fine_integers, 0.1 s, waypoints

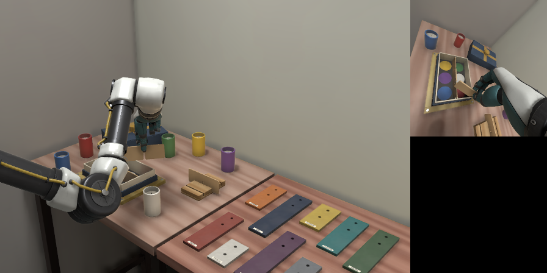R 547 -405 138, 0 0 -100, 90 44 0, 0, tips 15 40 125, 24 54 125, 7 53 125, -10 43 56, -22 41 51. Base. Camera -662 -854 758, 89 20 -42, 22 -98 0
54726,-40542,13835,-16572,-26680,-25,0,1548,4050,12479,2393,5449,12536,705,5336,12533,-996,4273,5603,-2176,4140,5130,0,0,0

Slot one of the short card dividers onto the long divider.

54835,-36420,13835,-14211,-27991,-33,0,1626,5351,12045,2294,4984,12367,613,4666,12181,-1008,4301,5584,-2092,4005,5252,-38,16,7
